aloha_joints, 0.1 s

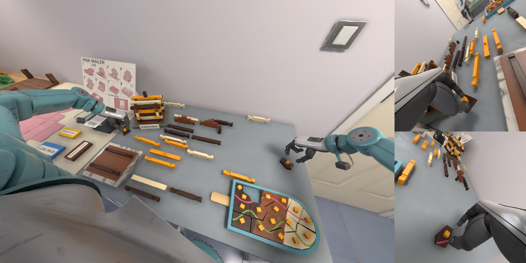R joints 86 24 -95 49 119 -50 -56, 632 -144 64, 0 0 -100, 40 92 0, 18, tips 16 24 125, 15 70 125, 7 44 74. L joints 104 91 -127 62 148 -58 -93, 353 625 63, 0 0 -100, -78 62 0, 3, tips 15 -33 124, 16 -58 125, 7 -44 69. Torso joints 295. Base. Head 32 46. Camera 141 43 551, 59 37 -72, 53 -85 0
[1.809, 1.597, -2.215, 1.085, 2.584, -1.010, -1.630, 0.03, 0.015, -0.033, 0.124, 0.016, -0.058, 0.125, 0.007, -0.044, 0.069, 1.492, 0.418, -1.652, 0.854, 2.070, -0.872, -0.969, 0.19, 0.016, 0.024, 0.125, 0.015, 0.070, 0.125, 0.007, 0.044, 0.074, 0.295, 0.000, 0.000, 0.000, 0.558, 0.807]

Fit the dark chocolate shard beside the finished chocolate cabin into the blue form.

[1.647, 1.708, -1.906, 1.371, 2.335, -0.888, -1.285, 0.00, 0.015, -0.038, 0.123, 0.017, -0.054, 0.124, 0.007, -0.044, 0.069, 1.493, 0.418, -1.654, 0.853, 2.072, -0.872, -0.971, 0.18, 0.016, 0.024, 0.125, 0.015, 0.070, 0.125, 0.007, 0.044, 0.074, 0.295, 0.000, 0.000, 0.000, 0.557, 0.807]
